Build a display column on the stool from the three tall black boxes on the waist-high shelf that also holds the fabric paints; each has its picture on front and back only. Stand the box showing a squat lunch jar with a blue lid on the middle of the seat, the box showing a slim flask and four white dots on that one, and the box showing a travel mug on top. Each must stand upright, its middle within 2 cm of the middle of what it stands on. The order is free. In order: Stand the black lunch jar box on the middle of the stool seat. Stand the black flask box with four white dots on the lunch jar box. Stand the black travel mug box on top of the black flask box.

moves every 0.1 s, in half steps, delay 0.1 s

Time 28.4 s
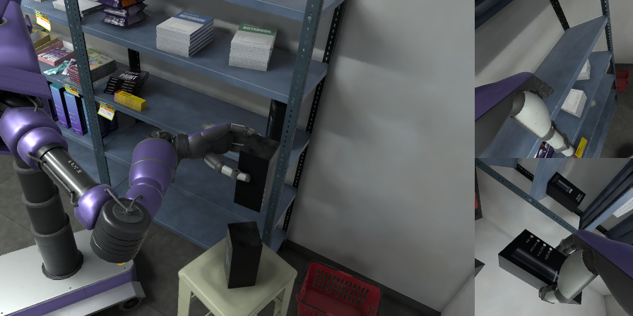C539 R530718506585506448552501585105t527516718i537646720m507647719r478646713l452644691e439681398 L406591652500600500412500452168t526519716i537318718m507317719r478316713l451319680e285561708

R492488433500512498500
R491490425500514498500
R489494421498516500500
R487498427498516500500
R484508435500514498500
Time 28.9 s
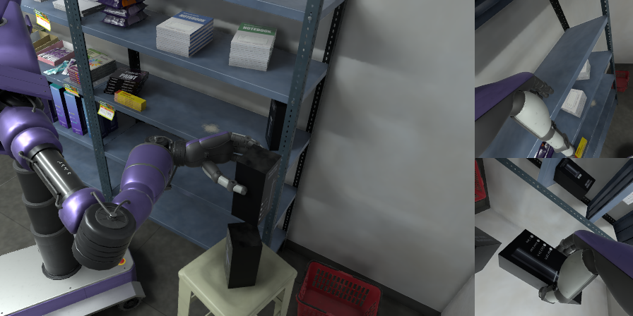C539 R528717487579506438562501579105t527516718i537646720m507647719r478646713l452644691e432678390 L406591652500600500412500452168t526519716i537318718m507317719r478316713l451319680e285561708

R484516443500512498500
R485522453498508500500
R486524461498506500500
R488526473
R491524483498504500500
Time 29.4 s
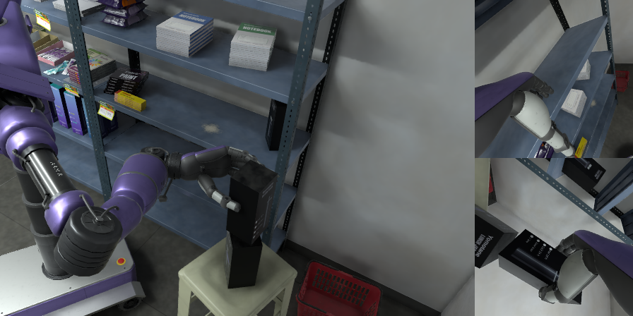C539 R525722473575505434567500575105t527516718i537646720m507647719r478646713l452644691e425675384 L406591652500600500412500452168t526519716i537318718m507317719r478316713l451319680e286561708

R493520490
R494516494
R496508496
R496504498t498514500i500492500m501495500r500498500
Rt500505500i500497500m500498500r500499500
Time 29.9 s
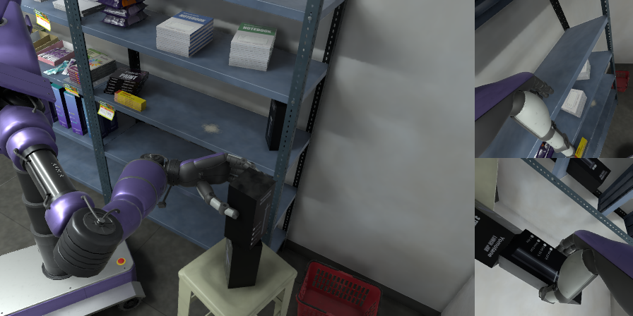C539 R524727471574505432568501574105t526516718i537646720m507647719r478646713l452644691e425676384 L406591652500600500412500452168t526519716i537318718m507317719r478316713l451319680e285561708

Rt501499500i500501500m500501500r500501500l500501500
Rt501499500i500503500m500503500r500502500l500503500
Rt501498500i500504500m500504500r500504500l500504500
Rt500497500i500504500m500504500r500505500l500504500
Rt500489500i500511500m500511500r500513500l500516497
Rt500488500i500513500m500513500r500514500l500517496
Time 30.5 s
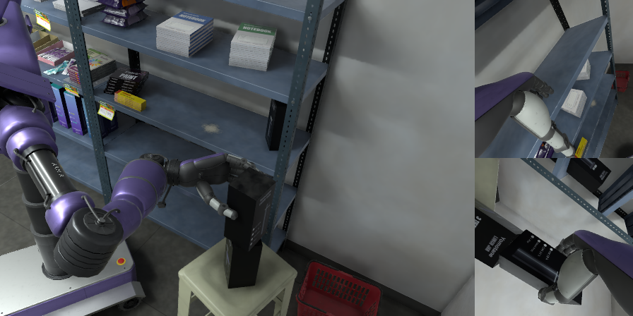C539 R524727471573505432568501574113t527512718i537651720m507651720r478650713l452649691e425676384 L406591652500600500412500452168t526519716i537318718m507317719r478316713l451319680e285561708

Rt500492500l500512497
hold
Rl500501500
hold
hold
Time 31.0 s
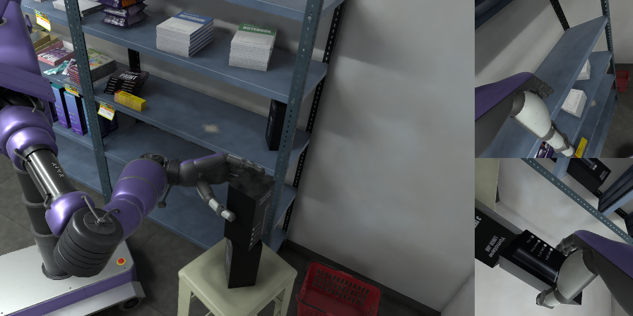C539 R524727471573505432568501574137t527500718i537663720m507664720r478664713l452666687e425676384 L406591652500600500412500452168t526519716i537318718m507317719r478316713l451319680e285561708

R479508515t500491500i500509500m500509500r501509500l500507497e530518526
R460518533t500489500i500510500m500511500r501512500l500509496e545532543
R448526557t500491500i500508500
R447532569
R457532583498502502500
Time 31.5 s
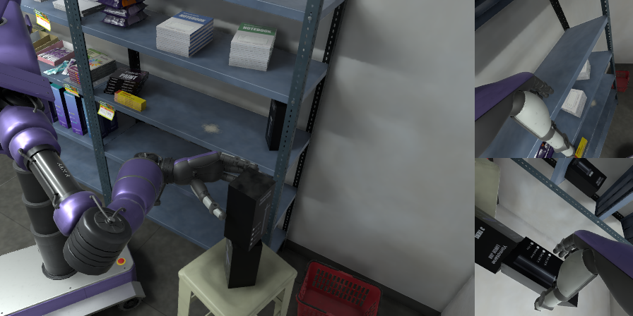C539 R517731478574505433567500574159t526489718i537674720m507674720r478675713l452674683e430681389 L406591652500600500412500452168t526519716i537318718m507317719r478316713l451319680e285561708

R472528594498500506500e577568603
R491520602497496508500e572552601
R507512605497490510500
R515504603499484514500
R520496599501480516500
